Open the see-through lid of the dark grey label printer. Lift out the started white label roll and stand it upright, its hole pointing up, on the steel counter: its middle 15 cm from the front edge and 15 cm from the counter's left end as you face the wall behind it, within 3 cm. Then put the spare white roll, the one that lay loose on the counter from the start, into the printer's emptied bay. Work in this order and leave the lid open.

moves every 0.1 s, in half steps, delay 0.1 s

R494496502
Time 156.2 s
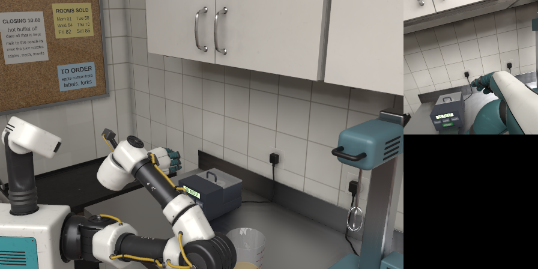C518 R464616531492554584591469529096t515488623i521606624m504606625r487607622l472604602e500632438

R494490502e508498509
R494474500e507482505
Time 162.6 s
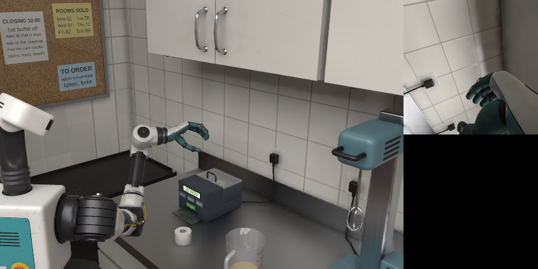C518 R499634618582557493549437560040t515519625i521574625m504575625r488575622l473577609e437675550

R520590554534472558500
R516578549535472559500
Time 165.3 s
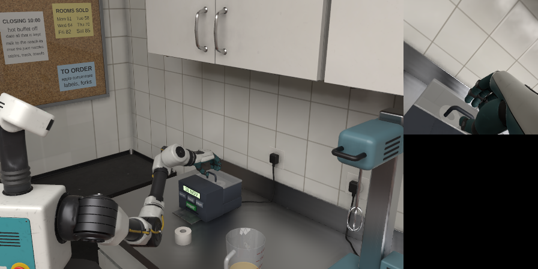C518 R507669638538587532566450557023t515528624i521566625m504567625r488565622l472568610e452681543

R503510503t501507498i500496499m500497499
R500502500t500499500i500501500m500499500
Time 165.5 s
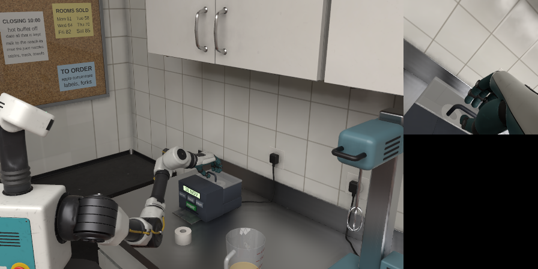C518 R508671639538587532566450557020t515530624i521564625m504566625r488565622l472568610e452681543

Ri500502500
hold
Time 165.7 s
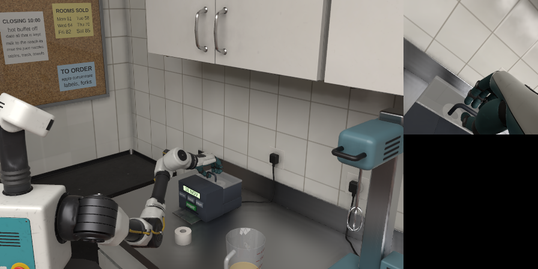C518 R508672639538587532566450557014t516534623i521562624m504564624r488565622l472568610e452681543

R499496498t500502501i500497501m500496501r500495500l500494500
Rm500495500
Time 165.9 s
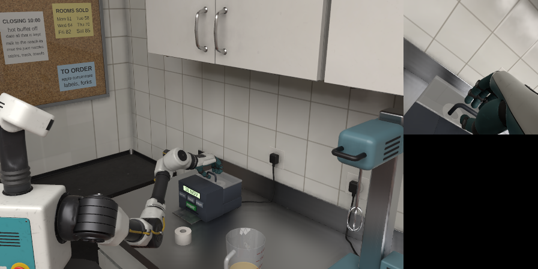C518 R508672639538587533566450556020t515530624i521565625m504565625r488565622l472568610e452681543

Rt500504500i500495500m500495500r500495500l500494500
Rt500505500i500493500m500494500r500494500l500494500
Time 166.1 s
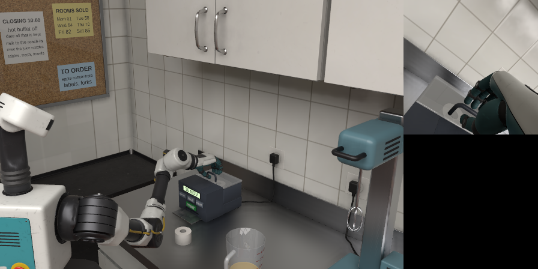C518 R508672639538587532566450557015t515532624i521563626m504562626r488562622l472563610e452681543

Rt500505500i500494500m500495500r500495500l500494500
Ri500494500m500494500r500494500l500494500
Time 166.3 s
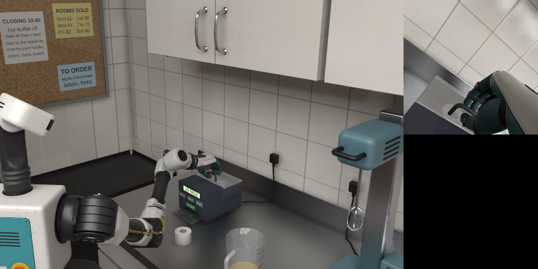C518 R508672639538587533566450556010t515534624i521560626m504559626r488559622l472560610e452681543

Rt500505500i500493500m500494500r500494500l500495500
Rt500502499i500497499m500499499r500494500l500495500
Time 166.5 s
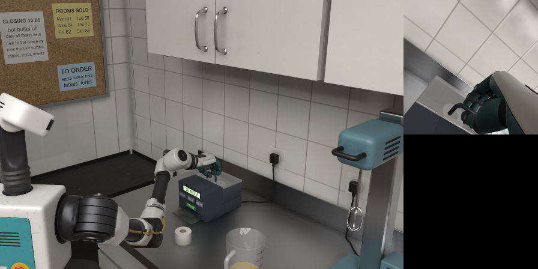C518 R508672639538587533566450556004t515537625i521556626m504555626r488556622l472556610e452681543

Rt500507497i500496498m500500499r500497499
Rt501513495i499495497m500499498r501496498
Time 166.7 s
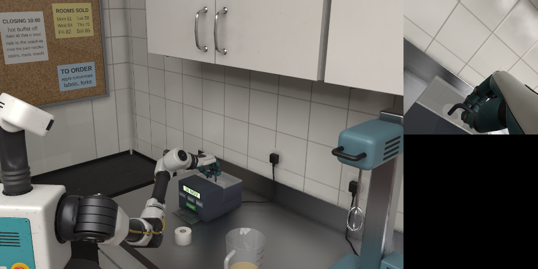C518 R509672639538587533565450557001t515537625i521553626m504553626r487554623l472553610e452681543

R497494497t501514495i499494498r501495498
R499488498m500498499r501496498
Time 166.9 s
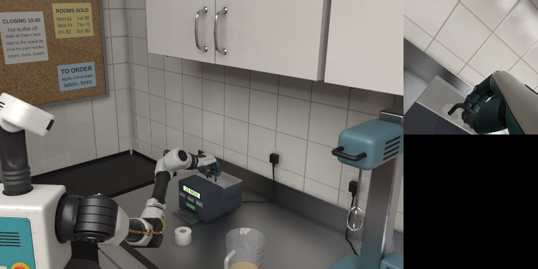C518 R509673639538587532566450557000t515539624i521552625m504553625r487554622l472552610e452681543

R501480502500500503500i500494498m500498499
R505468506497500505500m500497499r501495498l501499500
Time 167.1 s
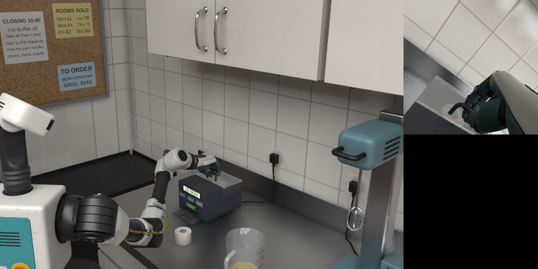C518 R509672639538587532565450557000t515540624i520552625m504553624r487554623l472551610e452681543

R511458509494500508500r500496498
R515452514494500508500
